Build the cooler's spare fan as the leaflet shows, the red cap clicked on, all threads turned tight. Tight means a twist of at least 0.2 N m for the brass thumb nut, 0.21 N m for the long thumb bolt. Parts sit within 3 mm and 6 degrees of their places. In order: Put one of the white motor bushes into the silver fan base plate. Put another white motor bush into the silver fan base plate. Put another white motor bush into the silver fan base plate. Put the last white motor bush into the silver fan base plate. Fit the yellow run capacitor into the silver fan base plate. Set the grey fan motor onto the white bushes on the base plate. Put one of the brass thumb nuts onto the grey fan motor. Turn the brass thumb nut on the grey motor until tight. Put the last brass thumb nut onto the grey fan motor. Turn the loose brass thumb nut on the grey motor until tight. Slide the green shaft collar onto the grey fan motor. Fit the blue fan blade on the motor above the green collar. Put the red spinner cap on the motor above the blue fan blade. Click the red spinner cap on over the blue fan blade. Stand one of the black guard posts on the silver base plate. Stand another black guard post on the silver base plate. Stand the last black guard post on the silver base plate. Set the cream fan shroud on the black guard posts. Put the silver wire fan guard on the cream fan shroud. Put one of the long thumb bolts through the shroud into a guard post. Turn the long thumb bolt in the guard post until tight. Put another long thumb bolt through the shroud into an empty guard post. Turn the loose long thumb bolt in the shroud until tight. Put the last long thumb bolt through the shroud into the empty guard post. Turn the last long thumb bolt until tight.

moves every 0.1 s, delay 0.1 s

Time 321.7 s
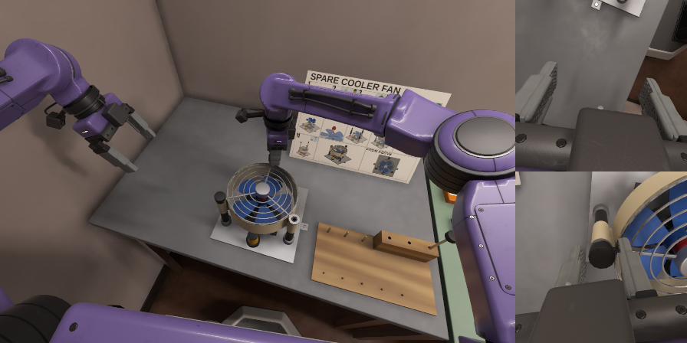C554 R508632353500600500503500400038e567561295 L429606334538593496489500401094e369568263 E508554

R547486500500489500505e536489490
R558493492499485500500e550495486
R561497482499483500500e557495480
R559498471499481500500e560496474
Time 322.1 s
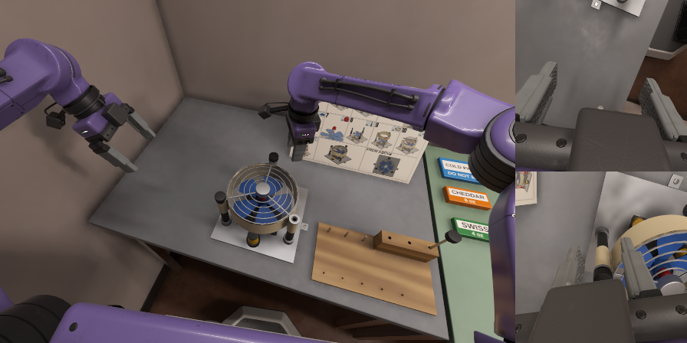C554 R525627352500600500518500402043e577555292 L429606334538593496489500401094e369568263 E508554

R556498466500479500500e559497469
R554497463500478500500e556501465
R554498462499477500500e553504461
R554498461499476499500e550508458
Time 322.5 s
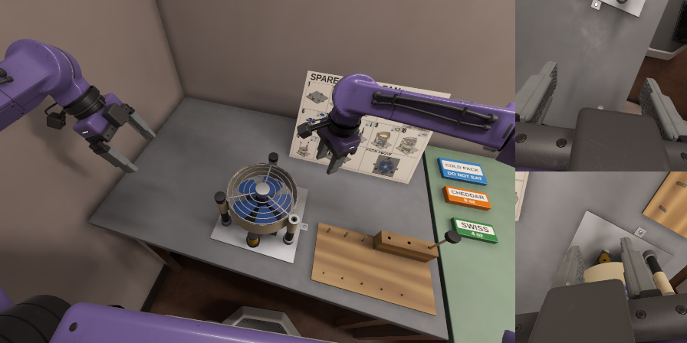C554 R545627341499600501542501409043e599555282 L429607334538593496489500401094e369568263 E508554

R555499461499476499500
R554498461499476499500
R554498462499476500500
R554498462499476499500e535519445
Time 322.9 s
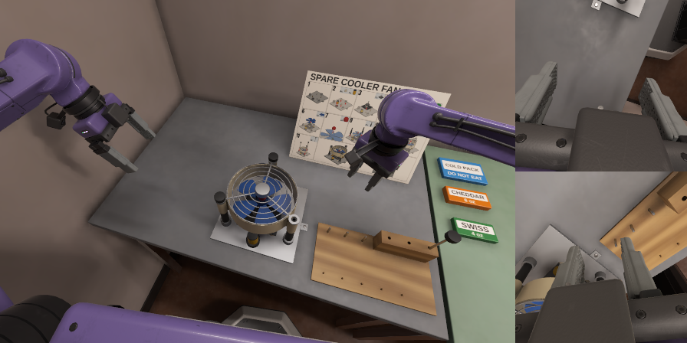C554 R564626327500600501567501425043e616558266 L429607334538593496489500401094e368568263 E508554

R554499462499477499500
R555499461499478499500
R555499461499479499500
R555499461499480500500
